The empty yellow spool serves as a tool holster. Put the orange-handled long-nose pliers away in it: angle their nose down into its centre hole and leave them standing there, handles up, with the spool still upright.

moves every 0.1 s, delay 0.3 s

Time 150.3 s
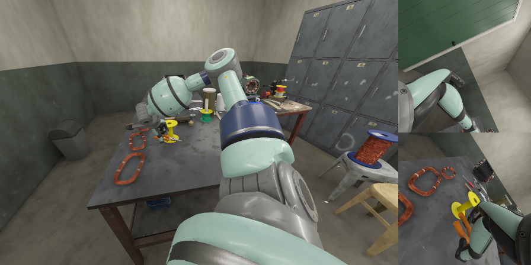C530 R455590397523597506489496599022t517521607i517573607m506544563r490542556e520505359 L397546262508482598599490490096t515512623i521394624m504394625r487393622e443620171

R500469526500502518500
R500471526500503518500
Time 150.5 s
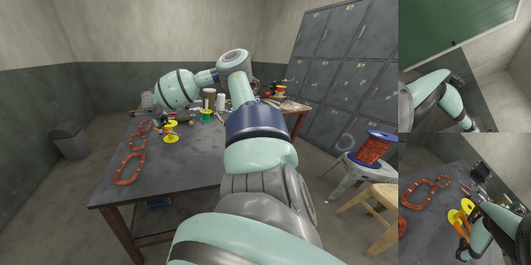C530 R453582403510599506491495600023t516521607i517573607m506545563r490543556e529505359 L397546262508482598599490490096t515512623i521394624m504394625r487393622e443620171

R501475526500503518500
R502479526500503518500e504513504
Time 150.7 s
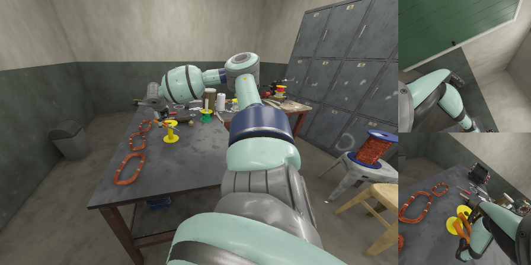C530 R452575408497600505493494600023t516521607i517573607m506545563r490543556e535507360 L397546262508482598599490490096t515512623i521394624m504394625r487393622e443620171

R503481526500503518500e503514504
R504484525500503518500
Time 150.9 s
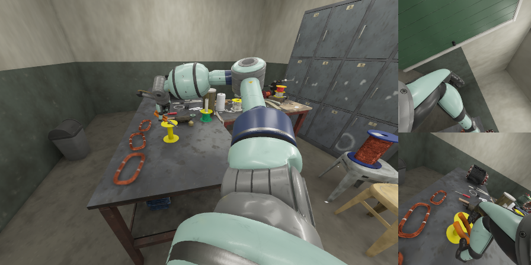C530 R450569414484599505496494600023t516521607i517573607m506545563r490543556e540510360 L397546262508482598599490490096t515512623i521394624m504394625r487393622e443620171

R504487523500503519500
R505489522500503518500
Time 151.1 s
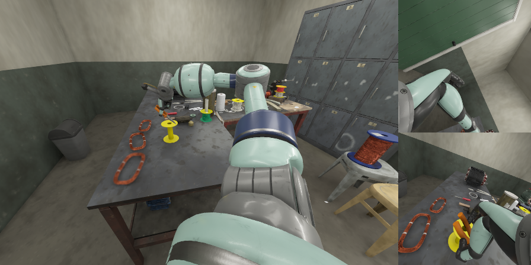C530 R450565420471596505499494600023t516521607i517573607m506545563r490543556e544514361 L397546262508482598599490490096t515512623i521394624m504394625r487393622e443620171

R507492521500503518500
R508495520500503518500
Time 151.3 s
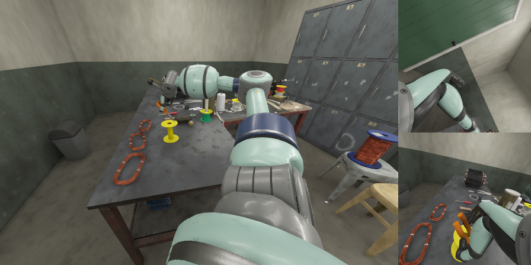C530 R449562425459591506502495600023t516521607i517573607m506545563r490543556e546518361 L397546262508482598599490490096t515512623i521394624m504394625r487393622e443620171

R510498518500503519500
R511500516500502518500
